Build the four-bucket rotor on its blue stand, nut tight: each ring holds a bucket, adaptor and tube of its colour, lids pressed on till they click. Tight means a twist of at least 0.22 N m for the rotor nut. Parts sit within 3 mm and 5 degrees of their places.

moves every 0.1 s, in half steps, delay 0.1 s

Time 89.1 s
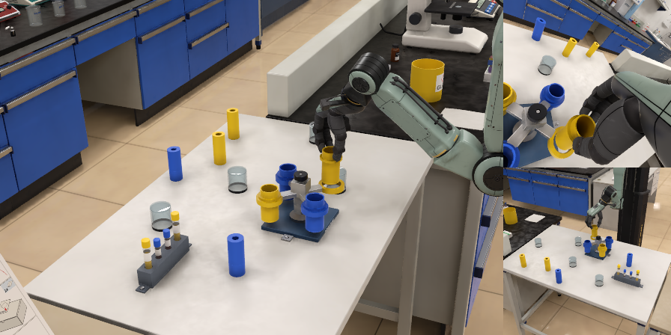C527 R544680631500600500462500592034t520529648i531583649m508583650r487551567e628672586

R502506499
R502510499
R500516500
R500526500
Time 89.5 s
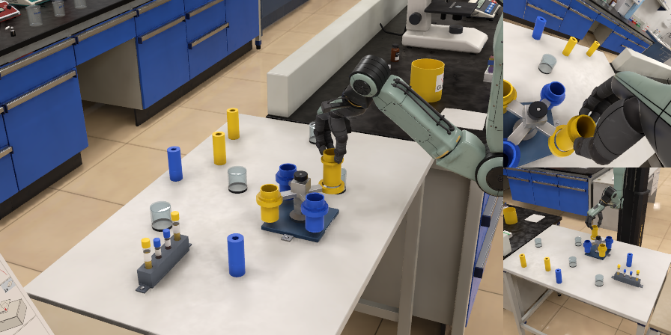C527 R544682631500600500462500592034t518529648i531582650m508583650r487551567e630672586

R500536500
R500538500
R499538498
R499538498
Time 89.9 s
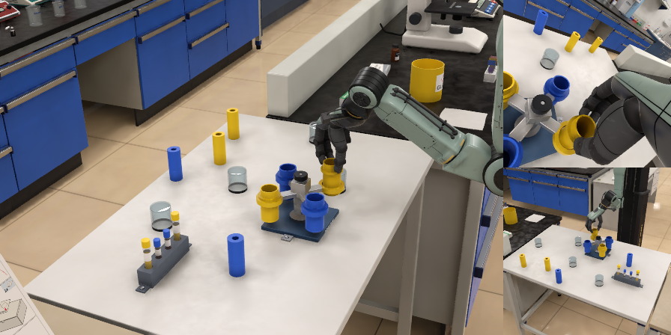C527 R544689631500600500462500592034t518529648i531582650m508583650r487551567e634671585

R499534498t504533489
R500526500
R502516499
R500506500
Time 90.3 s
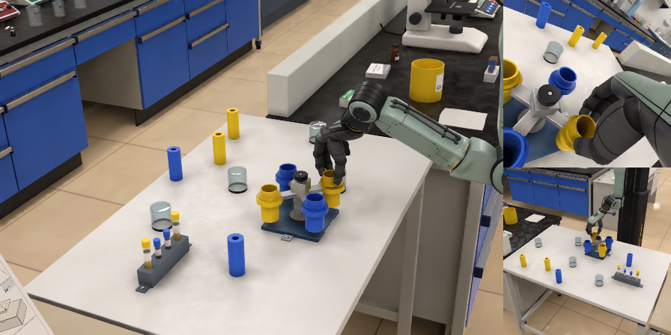C527 R544697630500600500462500592034t518529648i531582650m508583650r487551567e637671584

hold
R500502500
hold
Rt503525493i498487496m500488495
Rt501509498i499496499m500496499
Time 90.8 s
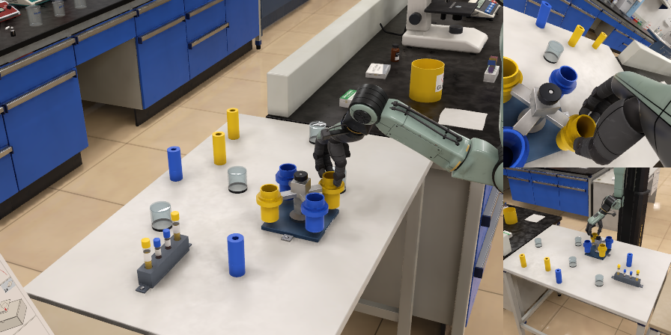C527 R544698630500600500462500592034t518529648i531582650m508583650r487551567e638671584

R500500500t500499500i500501500m500501500
R500500500
R500502500i500501500m500501500
R500500500t500500499i500501500m500501500
R500498500t500498500i500503500m500503500
R500492500t500494500i500507500m500507500r500499504
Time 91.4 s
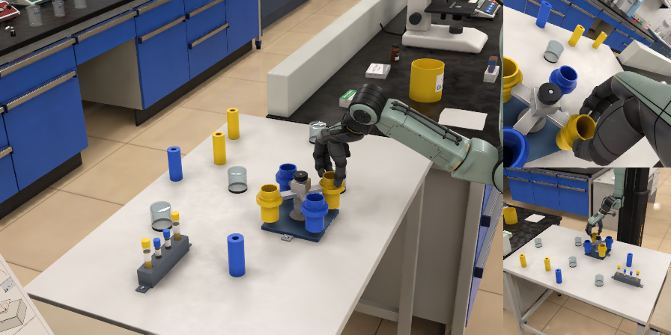C527 R544697630500600500462500592040t518526648i531585650m508586650r487551567e637671584

R500484500t501491501i500509500m500510500r500498506
R499468498m500507500r500499507
R496454495500498500500r500499507
R483452484500492500500t500499500r500499506
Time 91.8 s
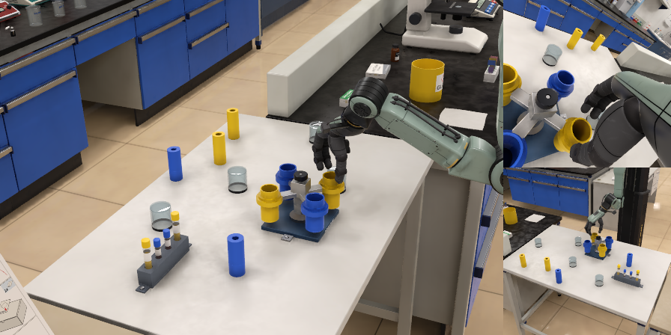C527 R544692630500600500462500592057t519518649i531594650m508595650r487550574e636671584

R470458470499484498500r500499505
R458470456499478498500
R447484446500472500500
R442496439500468500500
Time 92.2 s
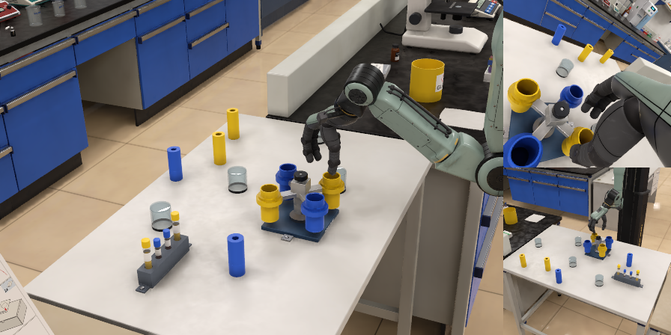C527 R535684621500600501447499585058t519518649i531594650m508595650r487549580e627672587

R438500437498468501500
R437504435498468501500
R436504433498466501500
R436504433498466501500
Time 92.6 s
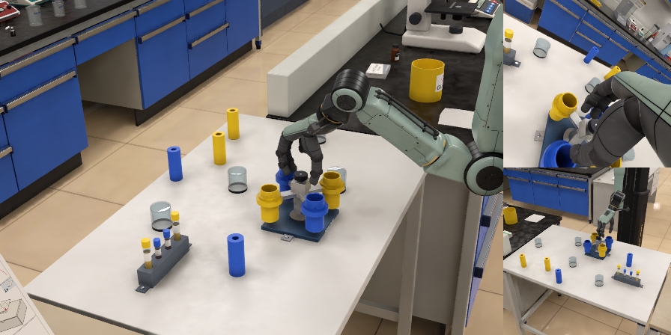C527 R523684608500600501430500571058t519518649i531594650m508595650r487549580e622672587

R437504435498466501500
R437504435498466501500
R437504435498466501500
R436506433498466501500
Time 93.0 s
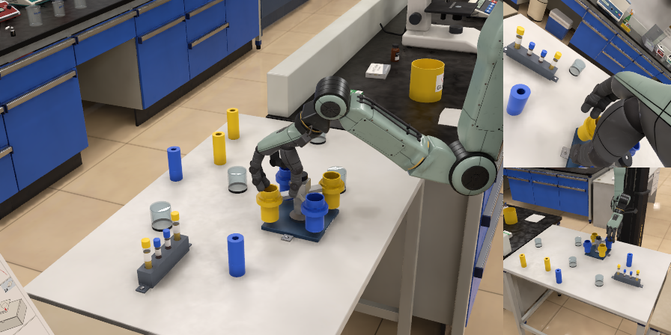C527 R509685593501600501414500551058t519518649i531594650m508595650r487549580e612671586

R436506433499466503500
R437506435499468503500
R439510439498468501500
R448522448498472501500
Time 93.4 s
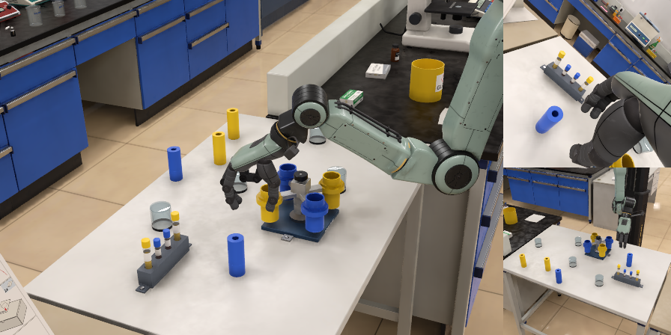C527 R495687579501600501404500527058t519518649i531594650m508595650r487549580e602669584

R460532459496478502500
R476536474497486504500
R488532488499494503500
R496522497
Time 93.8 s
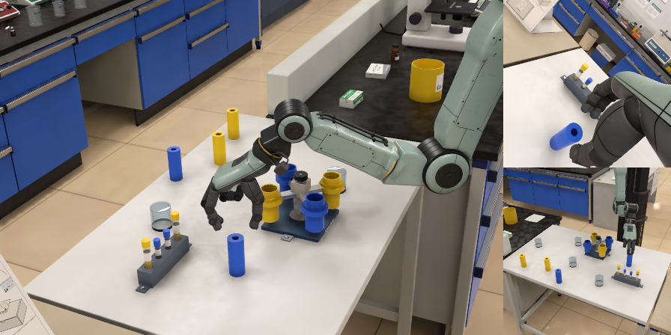C527 R487693570501600500401500513058t519518649i531594650m508595650r487549580e597667583

hold
hold
hold
R503518501t500504500i500496500m500497500
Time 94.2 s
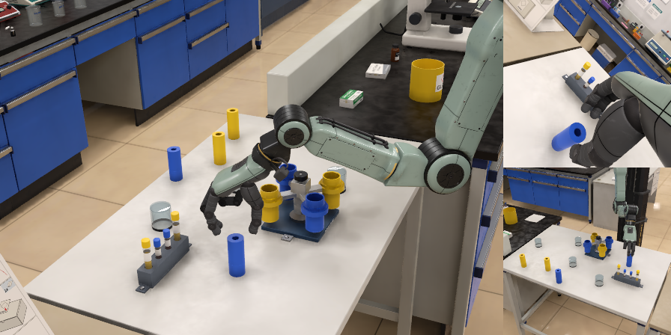C527 R487695570500600500401500513058t519518649i531594650m508595650r487549580e597667583

R503534501t500507500i500493500m500493500
R503532501t500510500i500490500m500490500
R500520500t500511500i500489500m500489500
R500512500t500510500i500489500m500489500
